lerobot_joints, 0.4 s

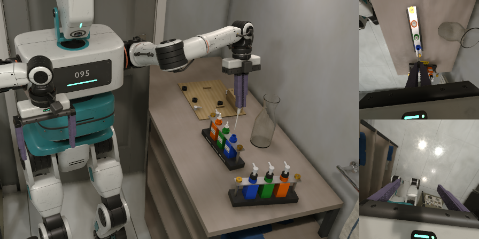R joints 121 47 -91 121 -61 97 -104, 333 -168 257, 0 0 -100, 0 -100 0, 128. L joints 116 -8 83 109 79 97 73, 354 506 262, 30 -3 -95, 9 100 0, 7. Torso joints 326. Base. Camera 1310 -381 1088, -67 45 -58, 49 87 10
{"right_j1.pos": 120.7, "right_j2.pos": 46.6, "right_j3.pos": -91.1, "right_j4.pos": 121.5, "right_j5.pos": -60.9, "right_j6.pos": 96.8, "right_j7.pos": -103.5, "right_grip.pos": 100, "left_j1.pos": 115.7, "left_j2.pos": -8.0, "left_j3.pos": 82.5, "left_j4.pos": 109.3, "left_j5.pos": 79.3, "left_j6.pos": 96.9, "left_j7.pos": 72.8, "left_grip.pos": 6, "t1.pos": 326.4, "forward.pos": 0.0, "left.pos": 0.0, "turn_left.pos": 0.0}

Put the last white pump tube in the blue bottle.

{"right_j1.pos": 120.6, "right_j2.pos": 46.6, "right_j3.pos": -91.1, "right_j4.pos": 121.5, "right_j5.pos": -60.9, "right_j6.pos": 96.8, "right_j7.pos": -103.6, "right_grip.pos": 100, "left_j1.pos": 114.2, "left_j2.pos": -8.0, "left_j3.pos": 84.2, "left_j4.pos": 110.9, "left_j5.pos": 81.6, "left_j6.pos": 95.4, "left_j7.pos": 71.6, "left_grip.pos": 4, "t1.pos": 326.5, "forward.pos": 0.0, "left.pos": 0.0, "turn_left.pos": 0.0}
